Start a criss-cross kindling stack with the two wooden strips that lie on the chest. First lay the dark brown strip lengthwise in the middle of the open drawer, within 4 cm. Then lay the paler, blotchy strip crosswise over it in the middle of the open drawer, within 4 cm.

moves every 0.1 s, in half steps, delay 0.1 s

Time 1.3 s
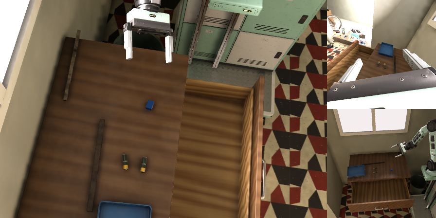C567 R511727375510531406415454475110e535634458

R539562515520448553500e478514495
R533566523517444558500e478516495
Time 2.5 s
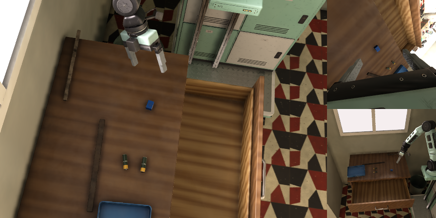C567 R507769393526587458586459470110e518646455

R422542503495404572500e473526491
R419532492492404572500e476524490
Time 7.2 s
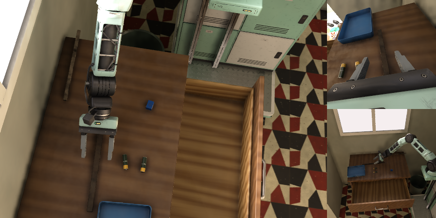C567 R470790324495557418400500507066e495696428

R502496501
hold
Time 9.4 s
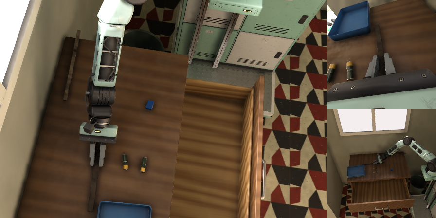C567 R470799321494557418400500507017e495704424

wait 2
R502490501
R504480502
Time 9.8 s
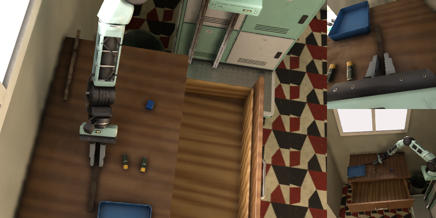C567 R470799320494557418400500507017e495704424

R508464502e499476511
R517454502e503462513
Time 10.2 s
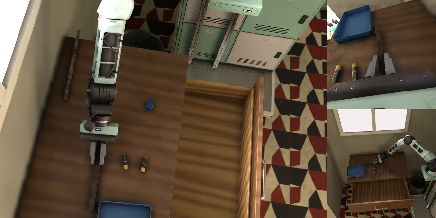C567 R472792321494557418400500507017e496696425

R586460503e567406435
R601470504e586410418
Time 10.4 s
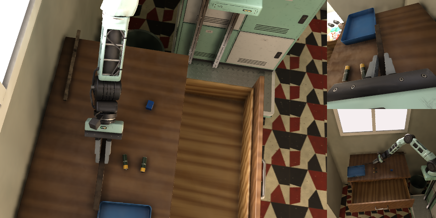C567 R479788321495557418400500507017e502686419

R612478505500502500500e599422411
R614484506e608436411
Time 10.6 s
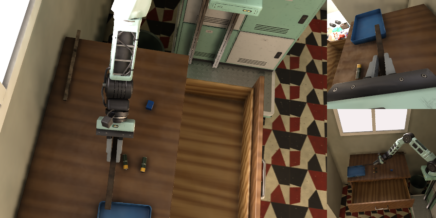C567 R489785321494557418400500507017e512678410

R614490506e613452414
R614494504500502500500e618464419
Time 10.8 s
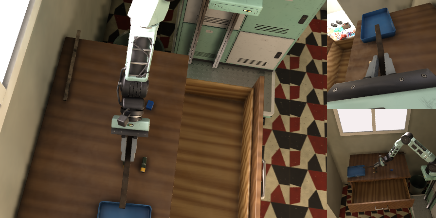C567 R500784322494557418400500508017e523673401

R614500504e622476423
R616502505e628486430
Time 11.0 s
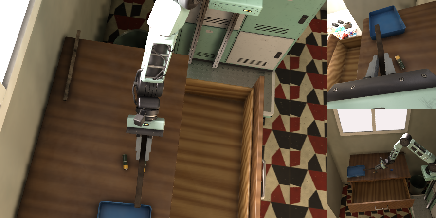C567 R512784322493557418400501508017e535670394

R616504505500502500500e636494437
R614504504e641500444
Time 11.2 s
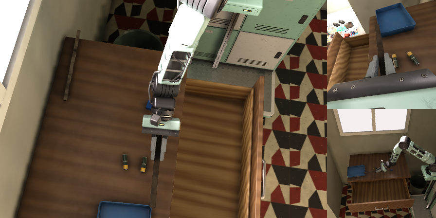C567 R523784323493557418400501509017e549669387

R616502505500502500500e647504454
R616504505e653508464
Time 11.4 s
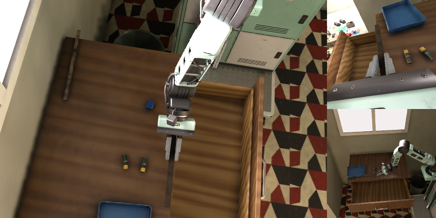C567 R534785323493557418400501510017e563670382

R614506506499502502500e657516474
R607512505499502502500e654526484
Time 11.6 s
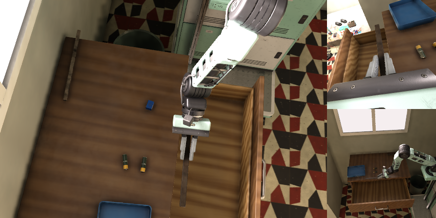C567 R546785323492557418401501510017e578671379

R590526503e639542488
R566546502500502500500e613562486
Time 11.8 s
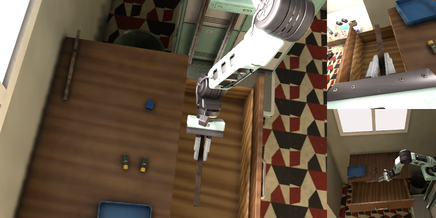C567 R556787324491557418401500511017e593675378

R537570503500502500500e574582477
R518590505e557606473
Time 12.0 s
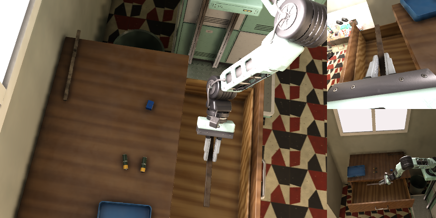C567 R562792324491557418401500511017e601683376

R500602504500502500500e532616472
R496602503e510612476
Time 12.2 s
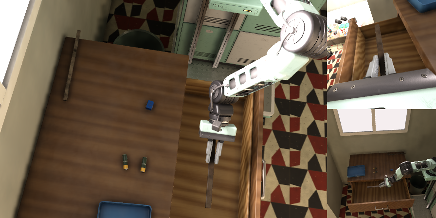C567 R563802324490557418401500512017e605694373

R494594504e494598481
R496580503e493580487
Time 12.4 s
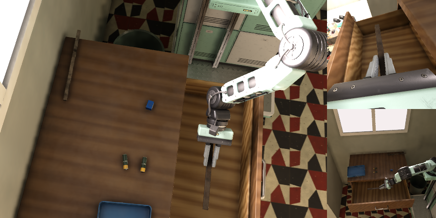C567 R562813324490557418401500512017e605705371

R498556504e495556493
R496534503e497534496
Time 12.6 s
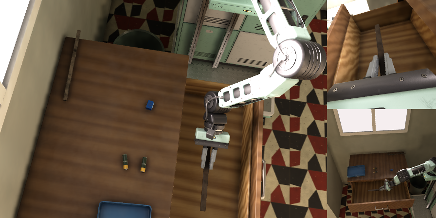C567 R562821324490557418401500512017e604711370

R499514502e496516498
hold
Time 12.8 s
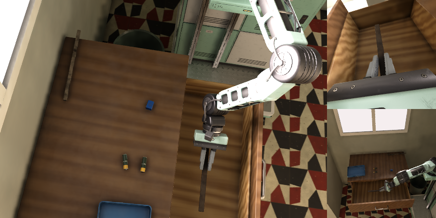C567 R562824324490557418401500512017e604713370

hold
R501498503
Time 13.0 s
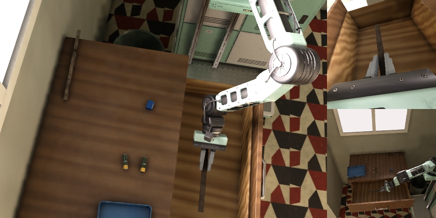C567 R562824324490557418401500512017e604713370

hold
R502502501
R502512501
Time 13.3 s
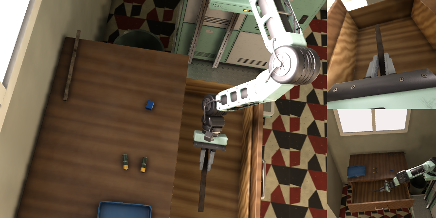C567 R562824324490557418401500512017e604713370

R501528503
R501548503
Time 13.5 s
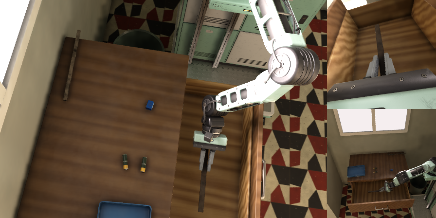C567 R562827324490557418401500512017e604716370

R501564503
R501574503e490568502
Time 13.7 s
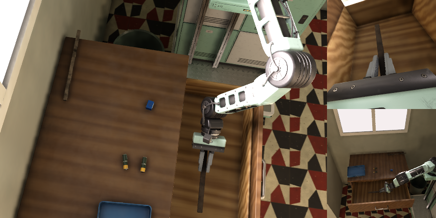C567 R562833324490557418401500512017e604722370

R499574502e485570503
R499572502e486568506
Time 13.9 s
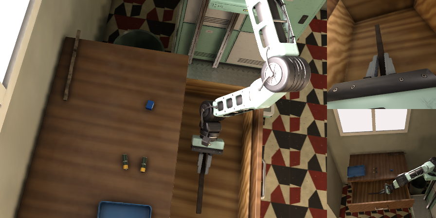C567 R562841324490557418401500512017e602730370

R501560503e495558509
R500542504e508544511
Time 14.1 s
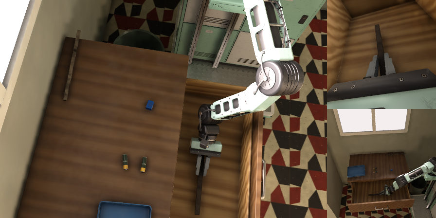C567 R562848325490557418401500513017e601736371

R501526503e517530511
R502512501e518520509
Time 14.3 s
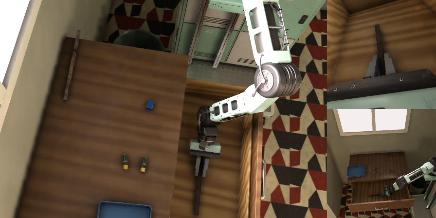C567 R562851325490557418401500512017e603740372

Re512512506
hold
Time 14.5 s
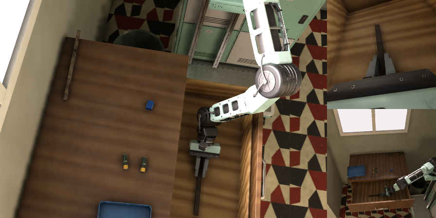C567 R562851325490557418401500512017e604741373

hold
hold
R499500502500502500527
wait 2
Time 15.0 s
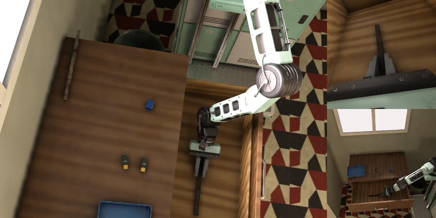C567 R562851325489557418401500513017e604741373

R502500501500500500500
hold
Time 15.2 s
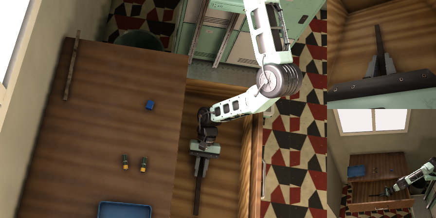C567 R562852325490557418401500513043e604741373

hold
R500498500
R500492500
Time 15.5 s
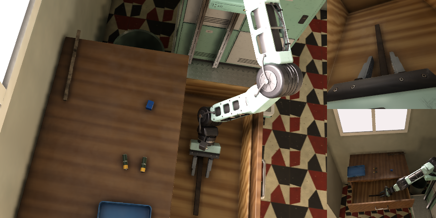C567 R562852325489557418401500513044e604741373

R500482500
R500462500
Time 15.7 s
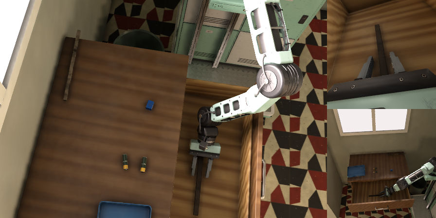C567 R562850325489557418401500513044e605740373

R499442502
R500418500
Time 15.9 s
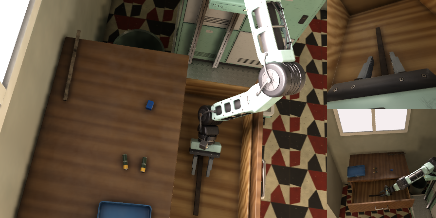C567 R562845325489557418401500513044e606735372

R502400501e513408491
R501388503e510396494
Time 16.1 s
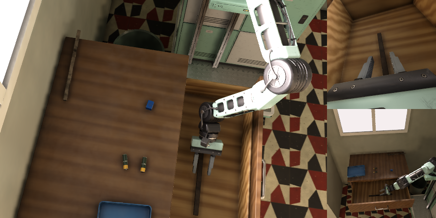C567 R562836325489557418401500513044e608727371

R496386503
R495386506
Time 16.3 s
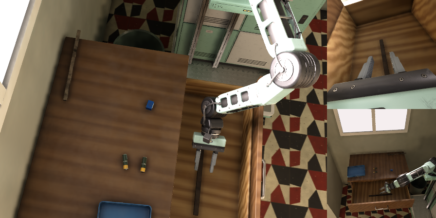C567 R561824325489557418401500513044e608716371

R492388512e502398510
R490386515e499392515
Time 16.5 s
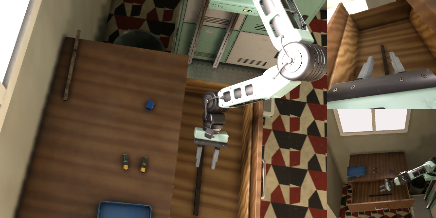C567 R561813326489557418401500513044e609706372

R485386517500502500500e492392521
R480394521
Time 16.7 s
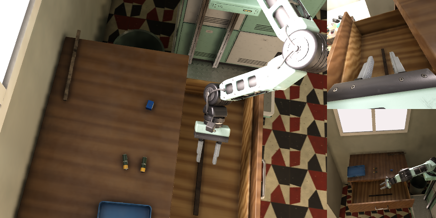C567 R559802328489557419401500513044e609695374

R474402525502502501500
R460422534
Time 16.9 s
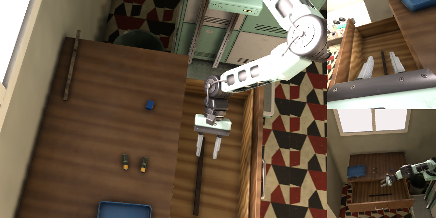C567 R557792330488557419401500514044e607685377

R445440542
R426464552
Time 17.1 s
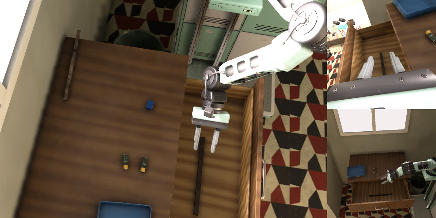C567 R551786334488558419401500514044e604680378

R416482558503500499500e426494487
R407494563503502499500e412506482
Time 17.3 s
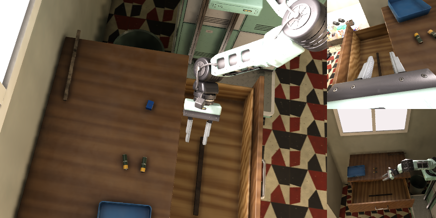C567 R543784340488558420401500514044e597679377

R405494564
R405496564
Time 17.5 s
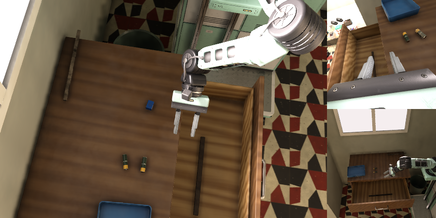C567 R534783346488559420401500515044e588680375

R407496565503500499500
R407494565
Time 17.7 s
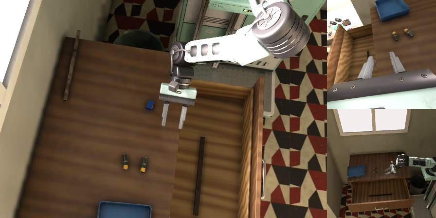C567 R524783352488559420401500515044e579682374

R407494563503502499500
R405494564
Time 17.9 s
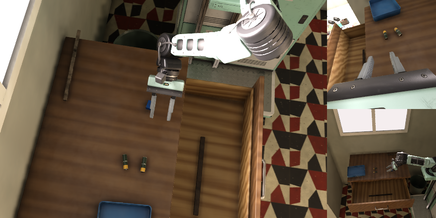C567 R515783359488560421401500516044e570684374

R405494564502502501500
R407494565
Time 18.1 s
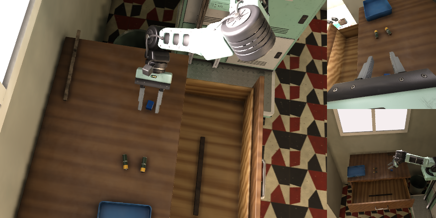C567 R505782365487561421401500516044e560686375

R407494563502500501500
R407494565503502499500
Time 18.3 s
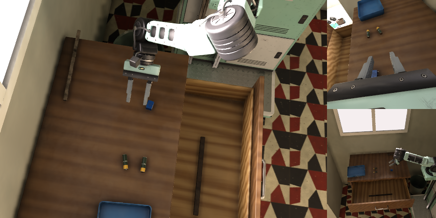C567 R495782371487561422401500516044e551689377

R407494565
R407494565
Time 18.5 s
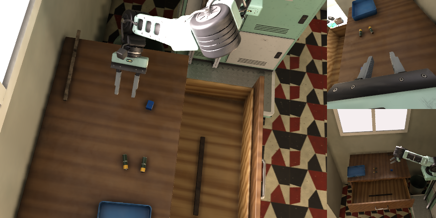C567 R486781378487562422401501517044e542691380

R407494563502502501500
R407494565
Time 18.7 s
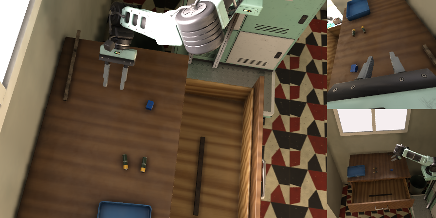C567 R476781384487562423402500517044e534693383

R407494563502502501500
R411498560503500499500
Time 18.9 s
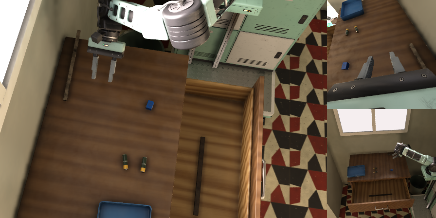C567 R467781390486563423402500518044e526695388

R414502550504500500500
R419514531506502501500
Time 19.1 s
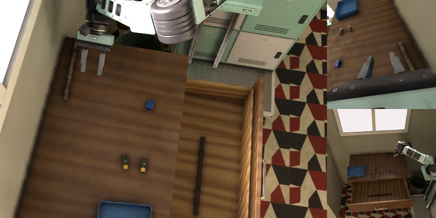C567 R458781396487564424402501517044e519698393

R430526509507502499500
R445532490507502499500
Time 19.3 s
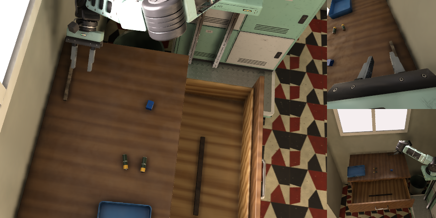C567 R450784397487566426402500518044e515701396

R458534481509502500500
R475528478
